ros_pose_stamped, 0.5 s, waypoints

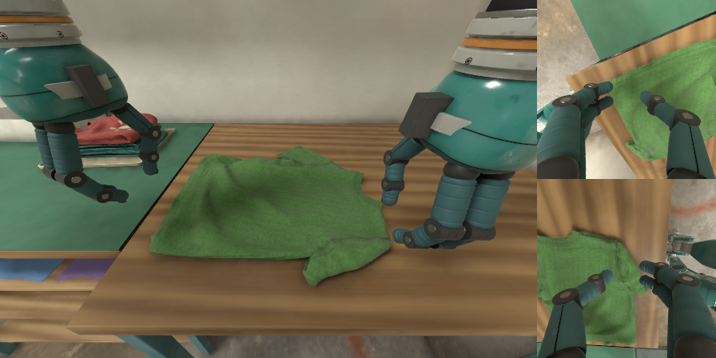R 346 -159 102, 9 -3 -100, -100 4 -9, 36, tips 0 -27 145, 12 26 146, -12 26 147. L 398 190 117, 8 -2 -100, 91 -41 8, 37, tips 0 28 146, 12 -27 147, -12 -26 147. Base. Head 0 36. Camera 196 0 259, 81 0 -58, 0 -100 0
right_pose: {position: {x: 0.3460, y: -0.1588, z: 0.1023}, orientation: {x: -0.692, y: 0.721, z: -0.040, w: 0.022}}
right_gripper: {position: 0.0365}
right_thumb: {thumb_x: 0.0000, thumb_y: -0.0275, thumb_z: 0.1454}
right_index: {index_x: 0.0115, index_y: 0.0260, index_z: 0.1465}
right_middle: {middle_x: -0.0115, middle_y: 0.0262, middle_z: 0.1466}
left_pose: {position: {x: 0.3981, y: 0.1901, z: 0.1173}, orientation: {x: 0.839, y: 0.543, z: 0.030, w: 0.031}}
left_gripper: {position: 0.0369}
left_thumb: {thumb_x: 0.0000, thumb_y: 0.0275, thumb_z: 0.1455}
left_index: {index_x: 0.0115, index_y: -0.0266, index_z: 0.1468}
left_middle: {middle_x: -0.0115, middle_y: -0.0263, middle_z: 0.1468}
base: {forward: 0.0000, left: 0.0000, turn_left: 0.000}
head: {pan: 0.002, tilt: 0.621}

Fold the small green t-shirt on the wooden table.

right_pose: {position: {x: 0.3353, y: -0.1272, z: 0.0713}, orientation: {x: -0.712, y: 0.701, z: -0.032, w: 0.036}}
right_gripper: {position: 0.0368}
right_thumb: {thumb_x: 0.0000, thumb_y: -0.0281, thumb_z: 0.1452}
right_index: {index_x: 0.0115, index_y: 0.0262, index_z: 0.1470}
right_middle: {middle_x: -0.0115, middle_y: 0.0266, middle_z: 0.1464}
left_pose: {position: {x: 0.3505, y: 0.1671, z: 0.0735}, orientation: {x: 0.703, y: 0.710, z: 0.030, w: 0.028}}
left_gripper: {position: 0.0364}
left_thumb: {thumb_x: 0.0000, thumb_y: 0.0280, thumb_z: 0.1457}
left_index: {index_x: 0.0115, index_y: -0.0265, index_z: 0.1468}
left_middle: {middle_x: -0.0115, middle_y: -0.0259, middle_z: 0.1467}
base: {forward: -0.0001, left: 0.0000, turn_left: 0.000}
head: {pan: 0.003, tilt: 0.620}
